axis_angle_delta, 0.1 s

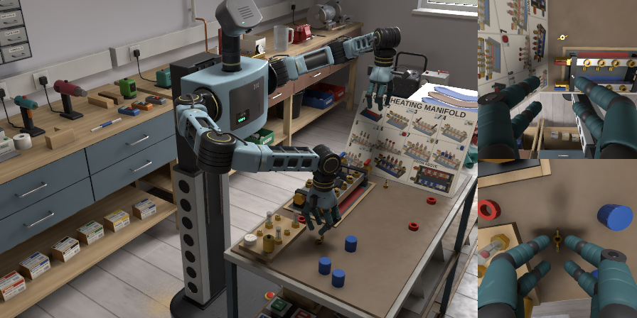R 492 -161 72, 0 0 -100, 99 -15 0, 17, tips 19 -17 131, 19 17 131, -19 17 131, -19 -17 131. L 463 283 310, 0 0 -100, 0 -100 0, 41, tips 19 28 131, 19 -28 131, -19 -28 131, -19 28 131. Base. Camera 996 -1211 889, -54 71 -46, 80 60 -2

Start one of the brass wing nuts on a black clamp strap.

right position: 0.0 0.1 -1.3; rotation: -0.89 -0.46 0.00 0.5; gripper: 1.7; thumb: 0.0 0.0 0.0; index: 0.0 0.0 0.0; middle: 0.0 0.0 0.0; ring: 0.0 0.0 0.0
left position: 0.0 0.0 0.0; rotation: 0.75 0.66 -0.06 0.1; thumb: 0.0 -0.1 0.1; index: 0.0 0.0 -0.1; middle: 0.0 0.0 -0.1; ring: 0.0 0.0 -0.1
base: 0.0 0.0 0.0
